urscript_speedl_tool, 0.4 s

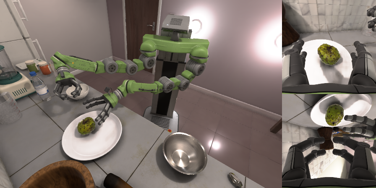R -358 435 510, 41 49 -77, 90 -7 44, 17, tips 18 -17 130, 18 17 130, -18 17 130, -18 -16 130. L -242 495 464, -73 23 -64, -66 0 75, 126, tips 18 74 147, 18 -74 147, -18 -74 147, -18 74 147. Camera 612, 2 62 79, 100 -3 0

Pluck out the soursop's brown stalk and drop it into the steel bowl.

speedl(in_tool([0.000, 0.000, 0.000, 0.00, 0.00, 0.00]), a=5) # right
rq_move(220) # right
set_thumb([0.000, 0.000, 0.000]) # right
set_index([0.000, 0.000, 0.000]) # right
set_middle([0.000, 0.000, 0.000]) # right
set_ring([0.000, 0.000, 0.000]) # right
speedl(in_tool([-0.045, -0.001, 0.026, 0.00, 0.00, 0.00]), a=5) # left
rq_move(25) # left
set_thumb([0.000, -0.027, 0.000]) # left
set_index([0.000, 0.027, 0.000]) # left
set_middle([0.000, 0.028, 0.000]) # left
set_ring([0.000, -0.028, 0.000]) # left
